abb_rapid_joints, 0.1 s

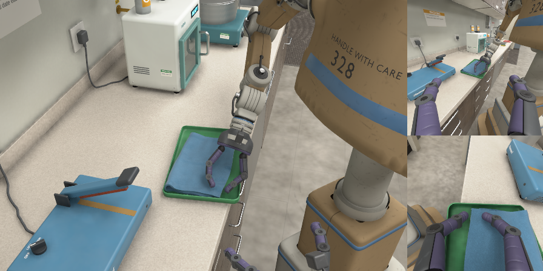R joints -24 52 -39 124 8 -28 99, 271 -217 31, 62 40 -68, 69 -68 24, 25, tips 0 -21 146, 0 20 147. L joints 61 42 -72 76 -55 55 121, 377 115 241, -23 -95 -20, -97 22 7, 126, tips 0 75 146, 0 -74 147. Torso joints 673. Camera 671 411 765, -39 -69 -61, -87 49 0
T_ROB_R: MoveAbsJ [-23.7,51.8,-39.2,123.7,7.7,-28.5,98.9], vmax, fine, tool0;
T_ROB_R: g_MoveTo 24.7;
T_ROB_R: Set_thumb [0.0,-20.9,146.0];
T_ROB_R: Set_index [0.0,20.5,146.8];
T_ROB_L: MoveAbsJ [61.1,42.1,-71.7,76.3,-54.7,54.7,120.6], vmax, fine, tool0;
T_ROB_L: g_MoveTo 126.1;
T_ROB_L: Set_thumb [0.0,74.6,146.0];
T_ROB_L: Set_index [0.0,-74.1,146.5];
Set_torso [673.1];

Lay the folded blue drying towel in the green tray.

T_ROB_R: MoveAbsJ [-23.5,50.7,-39.6,121.4,7.7,-26.9,98.3], vmax, fine, tool0;
T_ROB_R: g_MoveTo 25.5;
T_ROB_R: Set_thumb [0.0,-21.1,146.1];
T_ROB_R: Set_index [0.0,21.1,147.0];
